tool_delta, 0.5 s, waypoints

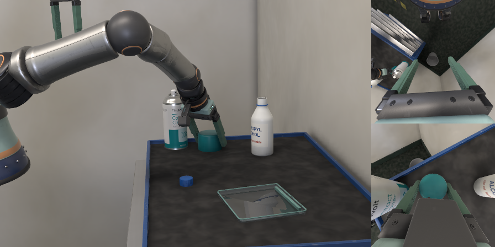R 52 406 1394, 26 85 45, 86 2 -52, 67. L -326 122 1468, 0 100 0, -75 0 67, 80. Camera 429, -1 25 97, 100 4 0

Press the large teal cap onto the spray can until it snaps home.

R503500494500500500495
